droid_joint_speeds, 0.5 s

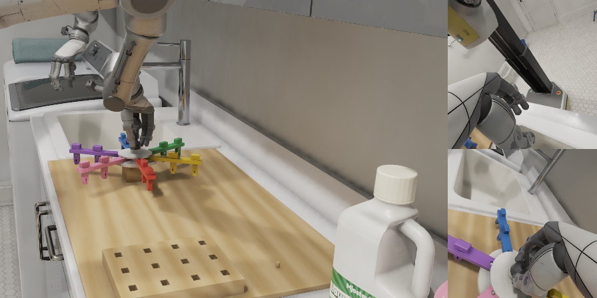R joints 100 39 -124 118 19 -30 100, 545 31 114, -1 0 -100, 65 76 -1, 18, tips 16 34 133, 25 68 135, 6 69 135, -11 64 132. L joints 84 92 -99 102 135 -87 -121, 444 486 186, 0 0 -100, 73 69 0, 38, tips 14 -23 134, 26 -77 136, 7 -77 136, -11 -43 71. Torso joints 888. Base. Camera 146 -1330 541, 42 86 -30, 90 -42 4

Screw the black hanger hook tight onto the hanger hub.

[0.01, -0.38, 0.29, 0.11, 0.91, -1.40, 1.26, 0.97, 0.000, 0.002, -0.002, 0.000, 0.000, 0.000, 0.000, 0.000, 0.000, 0.000, 0.000, 0.000, 0.01, 0.00, 0.00, 0.01, 0.00, 0.00, 0.01, 0.64, 0.000, 0.000, 0.000, 0.000, 0.000, 0.000, 0.000, 0.000, 0.000, 0.000, 0.000, 0.000, -0.003, 0.000, 0.000, 0.000]
